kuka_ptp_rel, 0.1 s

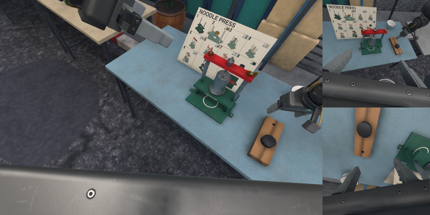R joints 121 64 -130 136 -73 -14 166, 406 -419 207, 24 -10 -97, 14 99 -7, 80. L joints 121 36 -70 138 -62 5 -30, 401 41 512, 38 -67 -64, -86 -50 1, 110. Torso joints 710. Base. Camera 118 3 670, 52 3 -85, 6 -100 0

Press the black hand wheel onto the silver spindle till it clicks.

R: PTP_REL {A1 -2.87, A2 1.50, A3 -0.18, A4 -2.86, A5 1.31, A6 1.60, A7 -3.29}
L: PTP_REL {A1 0.06, A2 -0.11, A3 -0.01, A4 -0.04, A5 -0.03, A6 0.00, A7 0.06}
